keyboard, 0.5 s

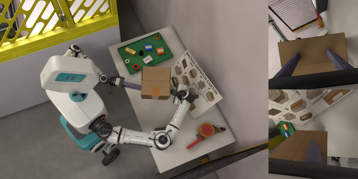R 236 1452 590, -25 83 49, -23 45 -87, 0. L 22 1462 620, 97 2 -25, 5 96 27, 103. Base. Camera 1664, -1 92 38, 100 1 0

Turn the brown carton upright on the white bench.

R> a1 w1 L> a3 f3 i20 e6
